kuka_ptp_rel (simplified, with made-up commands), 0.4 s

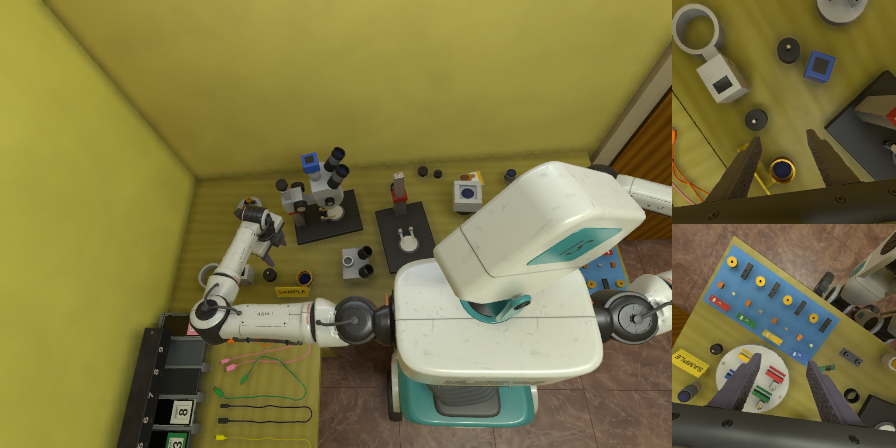R joints 110 69 -114 130 -88 82 -146, 339 -280 188, 0 0 -100, -43 90 0, 68. L joints 105 92 -120 102 -99 75 -103, 350 542 108, 2 8 -100, 91 -42 -1, 68. Torso joints 379. Base. Camera -135 156 1240, 45 15 -88, 2 -99 -16

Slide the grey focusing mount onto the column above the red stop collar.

R: PTP_REL {A1 0.08, A2 -0.01, A3 0.06, A4 0.02, A5 0.10, A6 0.09, A7 0.02}
L: PTP_REL {A1 4.18, A2 4.34, A3 0.25, A4 -14.63, A5 -0.72, A6 2.19, A7 -3.23}
